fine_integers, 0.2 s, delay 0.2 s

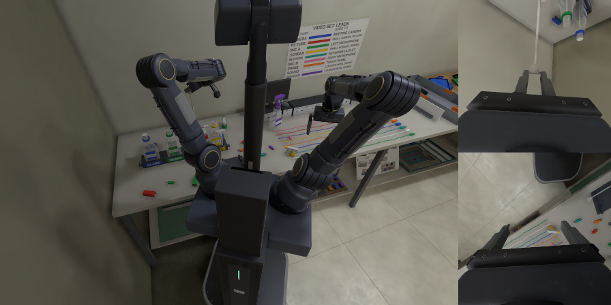R 332 -252 319, 0 0 -100, 0 100 0, 110. L 411 378 424, 31 74 -60, -92 38 0, 24. Base. Camera -536 -69 970, 70 20 -69, 24 -97 -3
33166,-25174,31871,3,31414,-15,11000,41123,37789,42373,-12741,19122,6331,2436,0,0,0

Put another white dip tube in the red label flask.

33174,-25183,31869,4,31413,1,11000,41162,39624,40975,-13035,18574,6801,2239,1,2,1
